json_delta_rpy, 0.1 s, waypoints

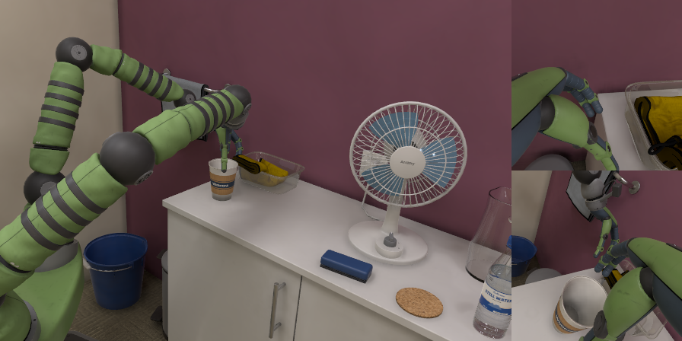R 570 253 939, -2 13 -99, 5 99 13, 114, tips 15 -23 143, 23 106 144, 6 106 144. L 611 501 854, 39 -44 -81, -64 -76 10, 70, tips 15 4 145, 23 -80 143, 6 -82 143. Camera 490 -1028 1429, 13 92 -38, 99 -11 7

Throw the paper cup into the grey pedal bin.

{"right": {"position": {"x": 3.4, "y": 11.9, "z": -4.9}, "rotation": {"roll": 2.5, "pitch": -1.7, "yaw": 4.6}, "grip": 0.97, "thumb": {"thumb_x": 0.1, "thumb_y": -0.2, "thumb_z": 0.5}, "middle": {"middle_x": 0.0, "middle_y": 0.3, "middle_z": 0.0}}, "left": {"position": {"x": -0.5, "y": 0.5, "z": 0.2}, "rotation": {"roll": 0.5, "pitch": 0.1, "yaw": -0.4}, "thumb": {"thumb_x": 0.0, "thumb_y": -1.3, "thumb_z": -0.5}, "index": {"index_x": 0.1, "index_y": -3.7, "index_z": 0.3}, "middle": {"middle_x": 0.0, "middle_y": -2.3, "middle_z": 0.4}}}
